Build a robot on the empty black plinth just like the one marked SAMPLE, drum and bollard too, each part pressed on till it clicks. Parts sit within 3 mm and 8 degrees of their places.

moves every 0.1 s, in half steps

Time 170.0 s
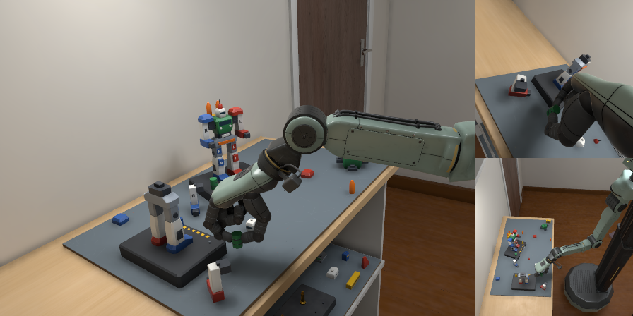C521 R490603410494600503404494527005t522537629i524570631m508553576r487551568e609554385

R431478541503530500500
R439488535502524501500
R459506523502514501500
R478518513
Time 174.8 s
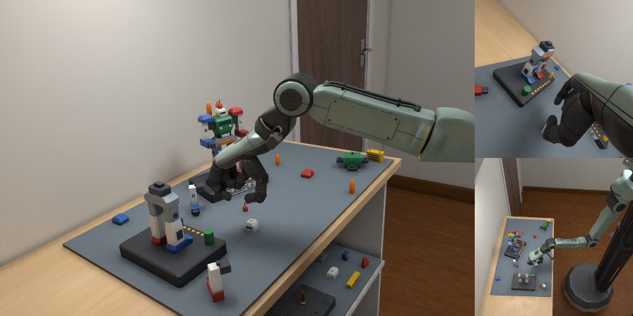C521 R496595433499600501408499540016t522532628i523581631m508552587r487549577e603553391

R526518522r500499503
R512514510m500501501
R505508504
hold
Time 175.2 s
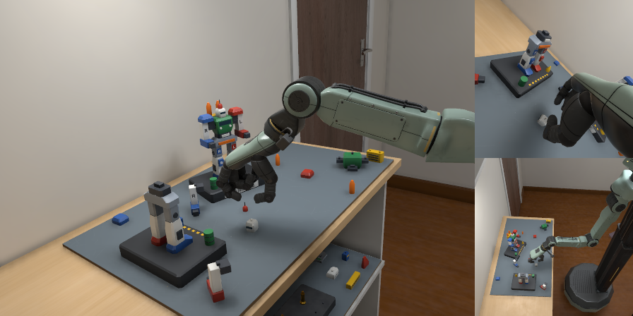C521 R499597436500600501408499540015t522532628i523581631m508553589r487548580e606553391

hold
hold
Rt500499502i499501503
Rt501493510i498510512
Rt501477519i497526518
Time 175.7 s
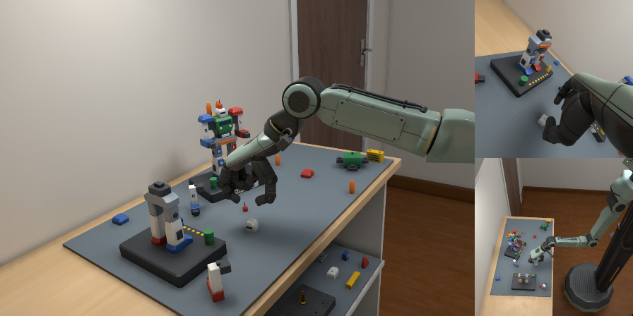C521 R499598436500600501408500540020t522529632i522584637m508553589r487548580e606553391

Rt501465517i498535514
Rt498467507i499527504
Rt497481500i501515498
Rt497491498i500506498
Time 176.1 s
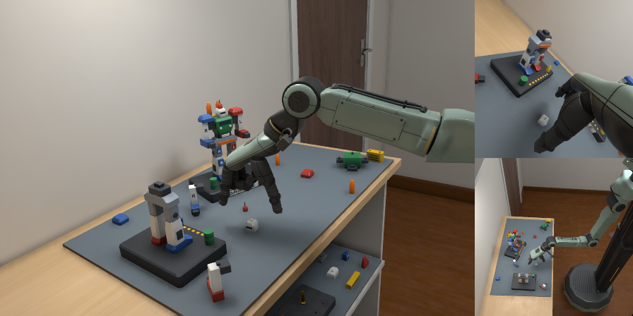C521 R499598436500600501408500540078t521490648i520621650m508553589r487548580e605553391

Ri500506498
hold
Rt500499500
Rt500506501i500498500
R505494504497502500500t500510501i500495500
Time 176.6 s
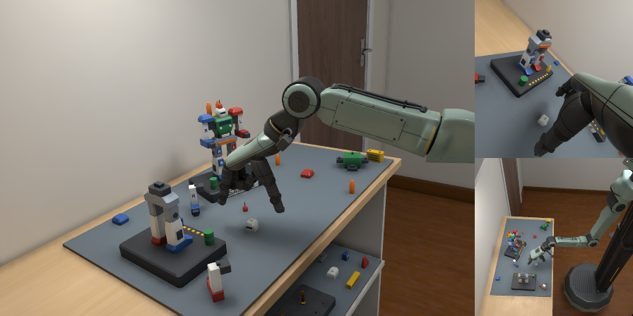C521 R499598436500600501408500540079t520489648i520620650m508553589r487548580e606553391

R512484510497506500500t500512501i500493500
R534480531496512502500t500510500i500494499
R557482554495520503500t500510500i500495498
R569488567492528506500t500510500i500494499
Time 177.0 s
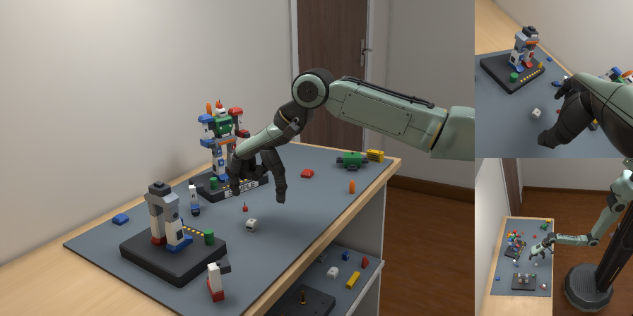C521 R506594443498600497413500549058t520504649i520610650m508553589r487548580e609554391

R574494571491534508500t500505500i500493500
R574500571491538508500t500504500i500494500
R574502568491540508500t500504500i500494500
R574502568492540509500t500505500i500495500r500500499
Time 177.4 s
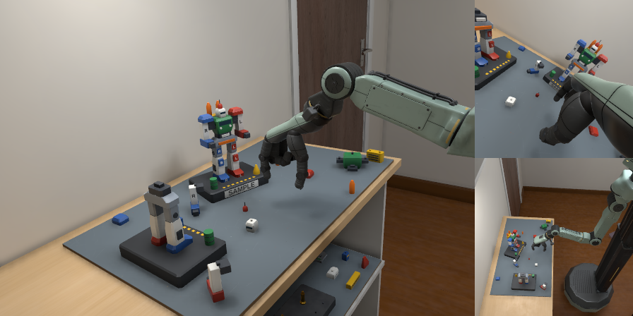C521 R522593458490599491430499571047t520511649i520602650m508553589r487548580e616555389

R572502567494542510500t500499500i500499500r500501500
R572502567494544510500t499500500i499500500r500500501
R572502564494544510500r500500501
R572500564495544512500t500501500
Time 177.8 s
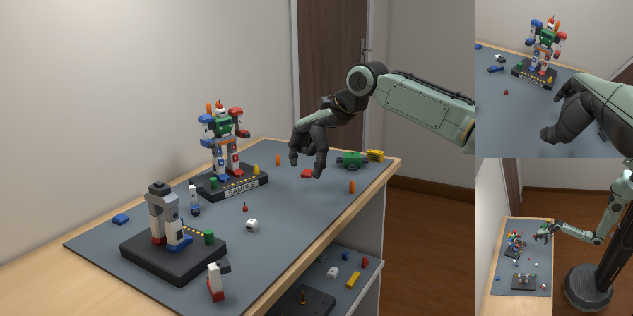C521 R536593471479597490453499588045t519512649i519600650m508553589r487548580e620555387

R572500564497544513500
R572502564498542514500
R572502564500542513500
R573502565501542511500
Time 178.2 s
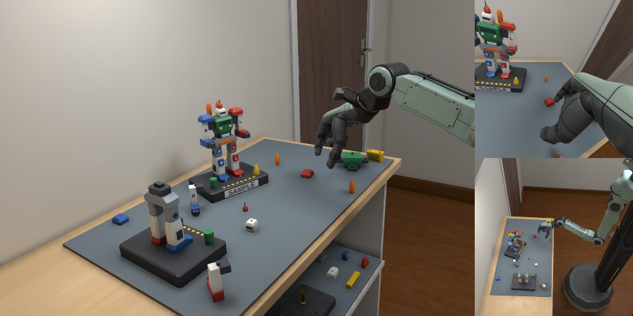C521 R551593486466594495483499599045t519512649i519600650m508553589r487548580e623556386

R573502565502540513500
R573502565504536511500
R574504568504534508500
R569506564504528508500
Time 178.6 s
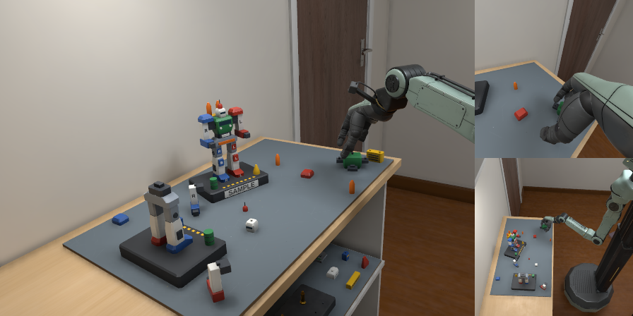C521 R569594503457590509515498599045t519512649i519600650m508553589r487548580e623555387

R561510557503522505500
R545516543
R529520527503506500500
R517518514
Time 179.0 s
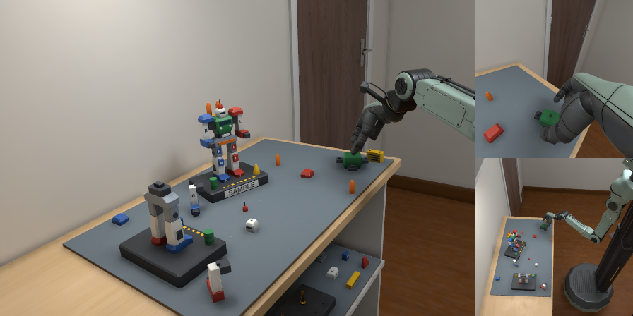C521 R579597513455588514525498597045t519512649i519600650m508553589r487548580e623555391

R506508508
hold
R500500500
hold
R500500500
hold
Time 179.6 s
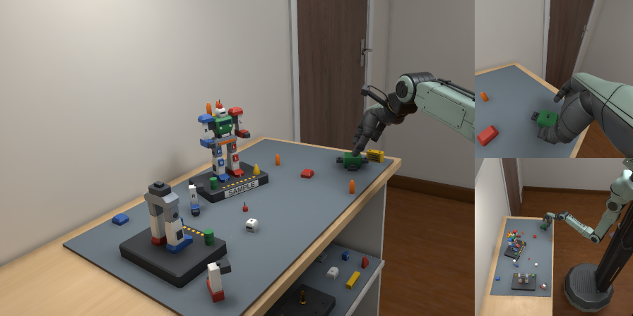C521 R580598514455588515526497597045t519512649i519600650m508553589r487548580e623555391

hold
R496512502t500503500i500497500
R492526504t500505500i500495500
R493532502t500505500i501495500
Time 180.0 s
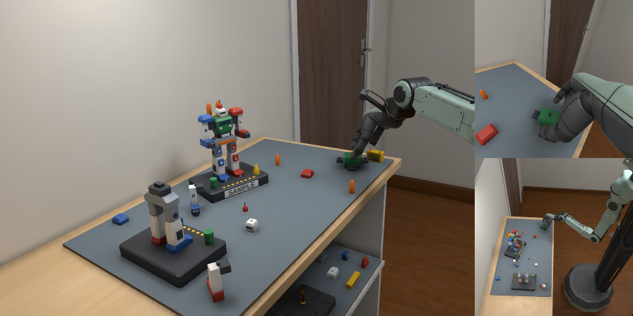C521 R579602514455588515526497597039t519516649i519596650m508553589r487548580e622555392

R496532502t500504500i501495500
R499524502t500504500i500495500
R500514500t500504500i500495500
Rt500504500i500495500
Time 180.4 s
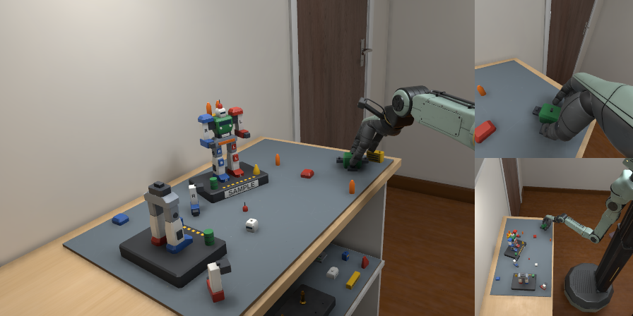C521 R579607514455588515526497597032t519521649i520590650m508553589r487548580e622555392

Rt500504500i500495500
R500500500t500504500i500495500
Rt500504500i500496500
Rt500504500i500496500
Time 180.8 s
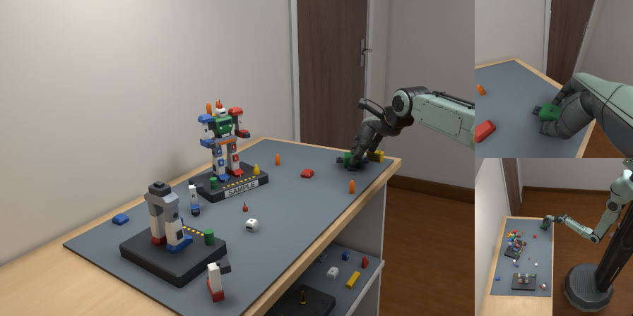C521 R579607514455588515526497597025t519525649i520585650m508553589r487548580e622555392

R500500500t500504500i500496500
Rt500501500i500499500
Rt501508499i501493499m500500499r500500498
R500502500t501516497i502486497m500499496r500500496
Rt502521495i503480495
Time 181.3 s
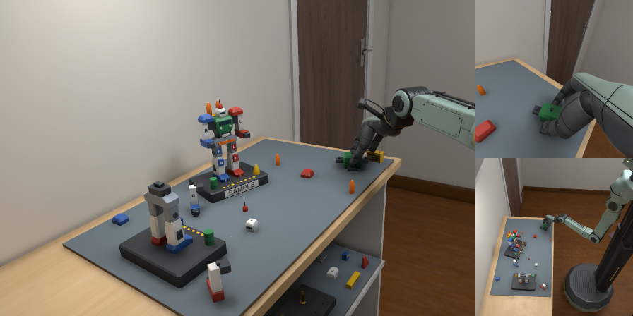C521 R579607514455588515526497597022t519526649i520582650m508552587r487548577e622555392

R500502500m500500496r500500496
Rt502524494i503480494m500500496r500500497
Rm500500496r500500497
Ri503481495m500500496r500500497
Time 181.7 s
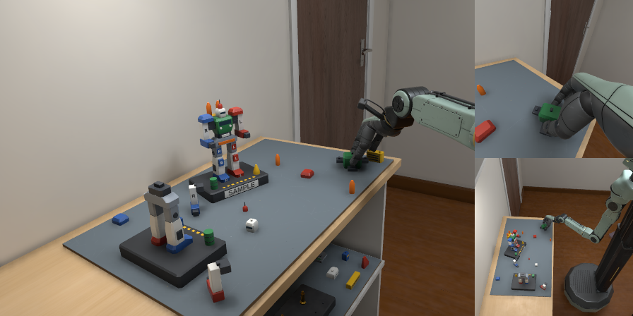C521 R579607514455588515526497596022t519525649i521580649m509552582r487549573e622555392

R500500500
R498490499m500500496r500501497
R491476492
R465458473500502500500t505524494m500501497r500501497
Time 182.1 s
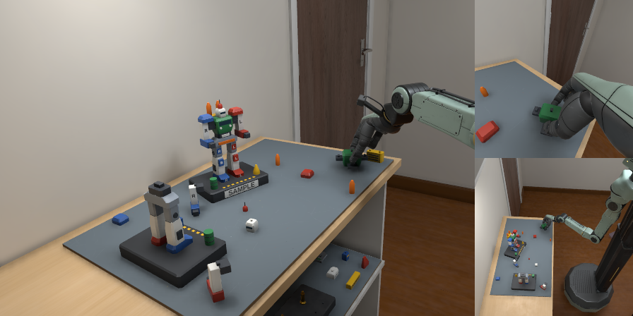C521 R578604514455588515526497596022t517526649i521581650m509552578r487549570e622555392

R436448451500504500500
R418454436500506500500m500501499r500501498
R409462428499508502500
R408466427497510500500
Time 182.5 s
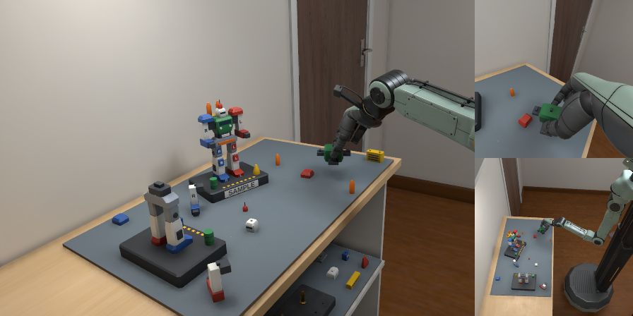C521 R559593498457588518532497595022t518526649i521581650m509554576r487551568e623556385

R409468431497510500500
R409468431499508502500
R409468431499508502500
R408468429497510500500t506525494r500501500
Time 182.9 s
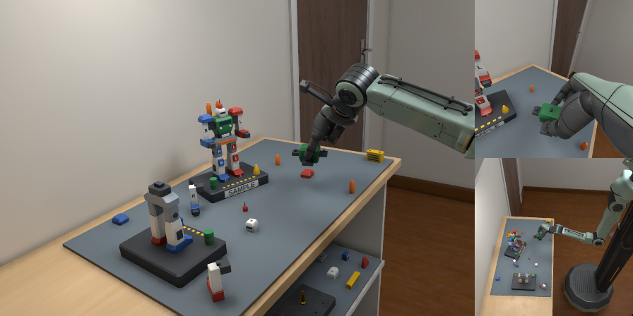C521 R540586483458588521540497592022t518526649i521581650m509554576r487551567e620555386

R405468427497512500500
R405468427497512500500
R405468427497512500500
R405468427497512500500
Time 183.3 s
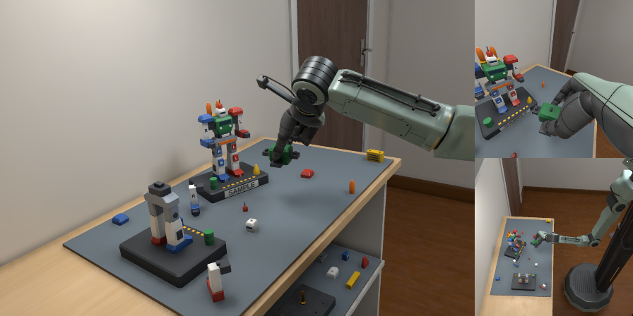C521 R520579466460588525549497587022t520525649i521581650m509554576r487552567e609554389

R403466426496510502500
R403466426496510502500
R405466427497512500500
R405466427497512500500
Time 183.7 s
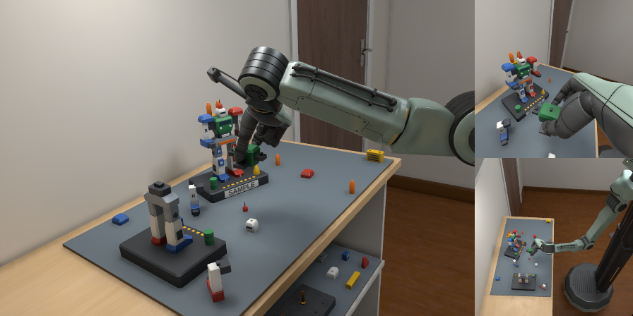C521 R499572450462588528557499582023t520525649i521581650m509554576r487552567e590549390

R405466427497510500500
R406466425497510500500
R406466425497508500500
R406466428498508499500
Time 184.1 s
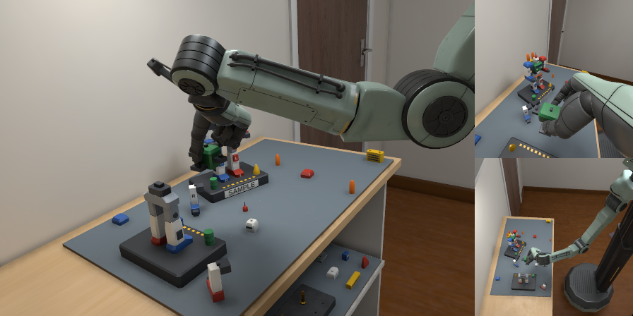C521 R481565435464588530563499578023t520525649i521581650m509554576r487552567e568538386

R408468429500506500500
R417474434499504502500
R427484441
R448500459497500500500
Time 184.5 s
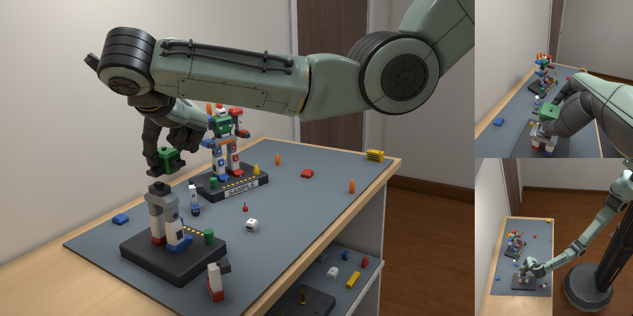C521 R462560421466588532566499575023t520525649i521581650m509554576r487552567e550523379

R470516477
R488518490
R497512497
R500504500499500502500
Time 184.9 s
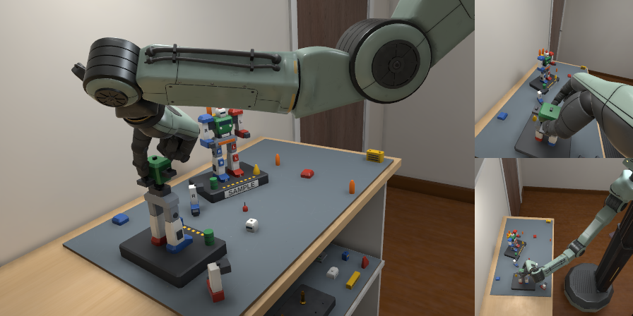C521 R458563417466589531566499575023t520525649i521581650m509554576r487552567e546518378

hold
hold
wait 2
R500504503
R499508502
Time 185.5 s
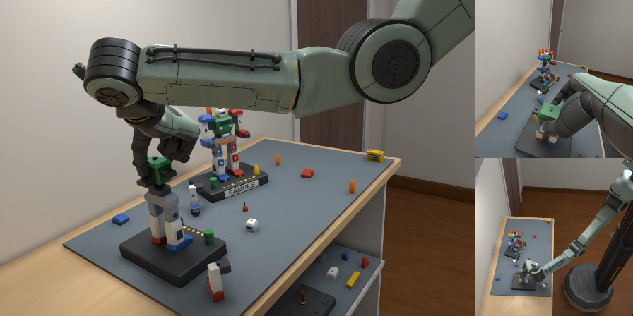C521 R458563417465589531566500575023t520525649i521581650m509554576r487552567e546518378

R499506502
R500504500
R500506500
R500508500
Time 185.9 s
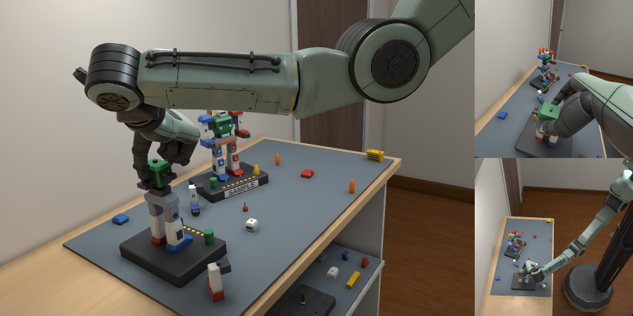C521 R458565417465589531566500575023t520525649i521581650m509554576r487552567e546518378

R500512500
R500514500
R500508500
Rt501524494i502481495
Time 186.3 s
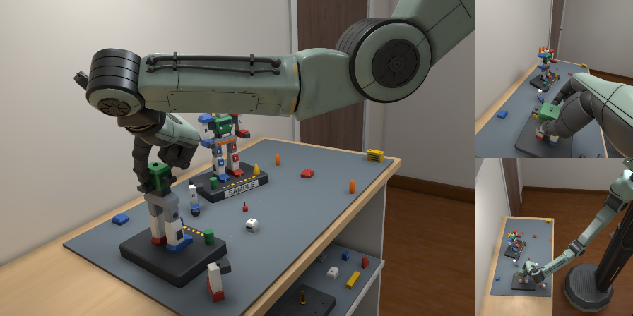C521 R458566417465588531566500575023t520525649i521581650m509554576r487552567e546518378

hold
hold
R502514501t502527493i503478494
R502520501t502528493i503477493
R502526501
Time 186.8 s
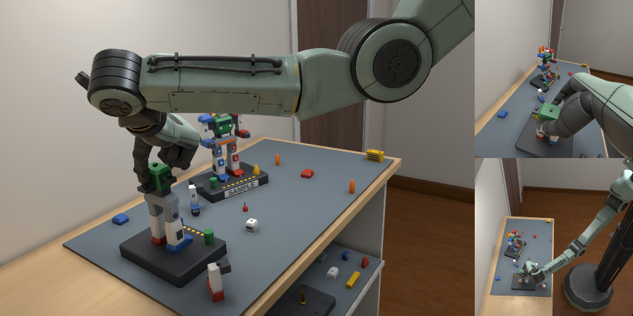C521 R458567417464588531566501575022t520525649i520580649m509554576r487552567e546518378

R502530501
hold
hold
R499516502
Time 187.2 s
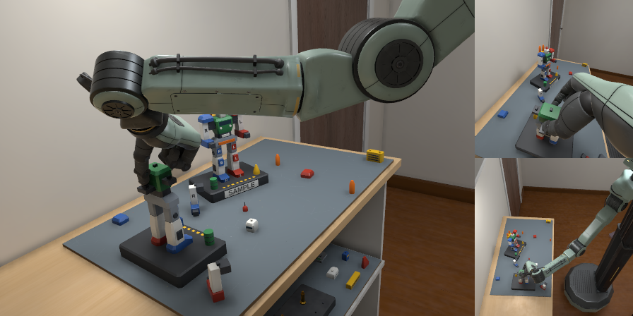C521 R458567417464588531566501575023t520525649i520579649m509554576r487552567e546518378

R500508500
R500502500
R500496500
hold
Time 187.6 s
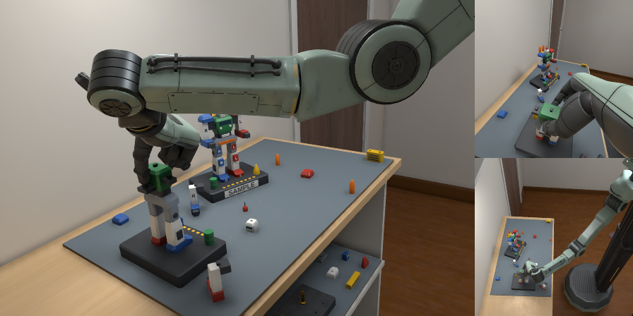C521 R458567417465589531566500575023t519525649i520580649m509554576r487552567e546519378

hold
hold
hold
R500496500t502522495i503483496
Rt501507499i501494499
